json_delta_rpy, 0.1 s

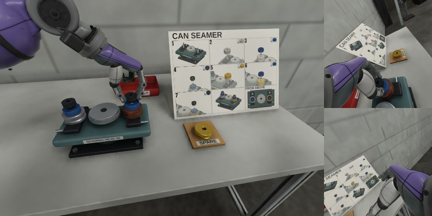R 495 -300 228, 33 77 -56, 91 -42 -4, 96, tips 15 -12 123, 21 106 124, 4 106 125, -13 107 122. L 505 204 137, -1 1 -100, -78 63 1, 24, tips 15 -28 124, 24 -67 126, 6 -68 126, -10 -40 63. Base. Camera 204 25 343, 78 23 -59, 28 -96 0

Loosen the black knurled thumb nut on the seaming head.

{"left": {"position": {"x": -0.2, "y": 0.0, "z": 0.4}, "rotation": {"roll": 0.1, "pitch": -0.1, "yaw": 11.6}, "grip": 0.09, "index": {"index_x": 0.0, "index_y": 1.1, "index_z": -0.3}}}
